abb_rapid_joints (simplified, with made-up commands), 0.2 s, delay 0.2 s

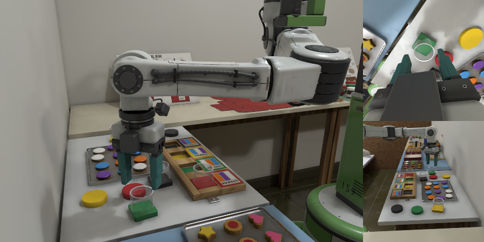R joints -74 80 86 83 -80 -93 -68, 791 266 82, 0 0 -100, 86 -51 0, 59. Torso joints 337. Base. Camera 811 800 372, -19 -94 -30, -98 20 -1
MoveAbsJ [-73.6,80.5,86.2,82.5,-79.9,-92.6,-67.6], v10, fine, tool0;
g_MoveTo 58.8;
Set_torso [337.0];
Set_base [0.0,0.0,0.0];

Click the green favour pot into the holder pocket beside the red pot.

MoveAbsJ [-73.6,78.3,87.3,82.2,-77.8,-91.0,-67.4], v150, fine, tool0;
Set_base [0.1,-0.1,0.0];
